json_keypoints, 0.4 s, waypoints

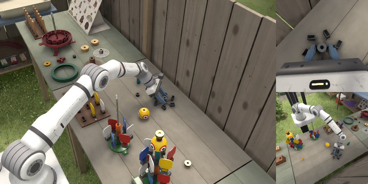R 814 168 873, 42 -49 -76, -76 -65 0, 40. Base. Camera 98 -665 1939, 40 61 -68, 84 -54 1
{"arm": {"points": [763.6, 227.4, 964.3, 836.7, 187.7, 872.8, 791.3, 149.2, 872.7]}, "base": [0.0, 0.0, 0.000]}

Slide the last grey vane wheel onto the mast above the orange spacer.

{"arm": {"points": [763.1, 226.7, 963.8, 821.6, 174.7, 872.2, 806.4, 161.6, 872.2]}}
